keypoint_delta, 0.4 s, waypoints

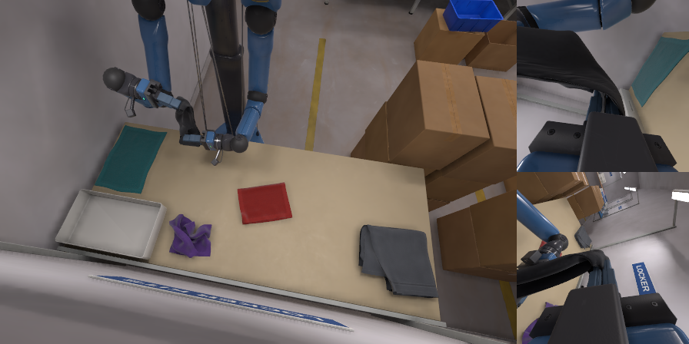R -274 664 555, 93 17 -34, 10 -97 -22, 6. L -297 879 555, -99 0 11, 2 99 15, 9. Base. Camera 1186, 0 91 42, 100 0 0

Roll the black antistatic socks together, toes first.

R500500500501495499500504501 L501496499499494495500503505 B500500500
